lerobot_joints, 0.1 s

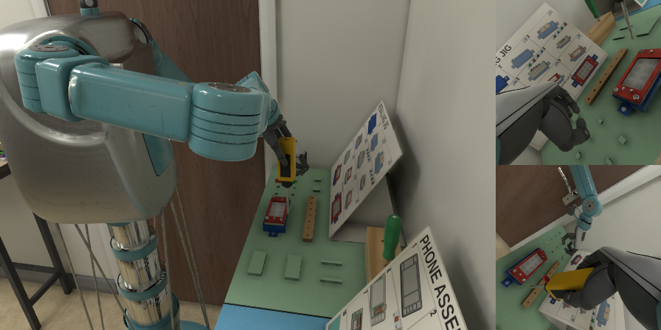R joints 84 30 -97 116 48 -53 18, 430 -12 238, 34 -12 -93, 28 96 -2, 36, tips 15 21 124, 20 71 125, 4 72 125. L joints 26 36 -40 93 42 -53 0, 482 198 70, 0 -1 -100, -84 54 -1, 5, tips 17 -32 107, 18 -61 107, 7 -44 74. Torso joints 458. Base. Camera 328 -820 624, 1 89 -45, 100 -4 -6
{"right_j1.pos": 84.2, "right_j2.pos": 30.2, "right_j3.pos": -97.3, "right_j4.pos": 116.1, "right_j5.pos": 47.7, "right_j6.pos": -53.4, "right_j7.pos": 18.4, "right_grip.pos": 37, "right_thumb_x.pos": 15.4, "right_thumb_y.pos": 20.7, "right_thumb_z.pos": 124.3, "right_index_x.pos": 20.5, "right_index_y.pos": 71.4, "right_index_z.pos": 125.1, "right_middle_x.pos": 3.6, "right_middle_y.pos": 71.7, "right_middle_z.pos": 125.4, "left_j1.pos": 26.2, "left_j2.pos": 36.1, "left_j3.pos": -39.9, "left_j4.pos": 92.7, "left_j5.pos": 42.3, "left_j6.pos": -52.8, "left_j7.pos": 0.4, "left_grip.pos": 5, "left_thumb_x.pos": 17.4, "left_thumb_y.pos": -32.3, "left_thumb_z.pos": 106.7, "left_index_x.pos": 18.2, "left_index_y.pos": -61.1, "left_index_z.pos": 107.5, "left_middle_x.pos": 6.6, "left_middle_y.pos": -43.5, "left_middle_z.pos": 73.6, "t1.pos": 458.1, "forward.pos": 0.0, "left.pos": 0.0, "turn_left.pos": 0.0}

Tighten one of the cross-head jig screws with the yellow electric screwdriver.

{"right_j1.pos": 81.7, "right_j2.pos": 28.0, "right_j3.pos": -97.7, "right_j4.pos": 116.7, "right_j5.pos": 43.3, "right_j6.pos": -55.2, "right_j7.pos": 21.7, "right_grip.pos": 22, "right_thumb_x.pos": 16.5, "right_thumb_y.pos": 51.6, "right_thumb_z.pos": 114.3, "right_index_x.pos": 20.1, "right_index_y.pos": 50.6, "right_index_z.pos": 119.1, "right_middle_x.pos": 4.1, "right_middle_y.pos": 60.2, "right_middle_z.pos": 121.9, "left_j1.pos": 26.1, "left_j2.pos": 36.1, "left_j3.pos": -39.9, "left_j4.pos": 92.8, "left_j5.pos": 42.2, "left_j6.pos": -52.8, "left_j7.pos": 0.4, "left_grip.pos": 6, "left_thumb_x.pos": 17.4, "left_thumb_y.pos": -32.4, "left_thumb_z.pos": 106.7, "left_index_x.pos": 18.2, "left_index_y.pos": -61.0, "left_index_z.pos": 107.4, "left_middle_x.pos": 6.6, "left_middle_y.pos": -43.5, "left_middle_z.pos": 73.2, "t1.pos": 458.2, "forward.pos": 0.0, "left.pos": 0.0, "turn_left.pos": 0.0}
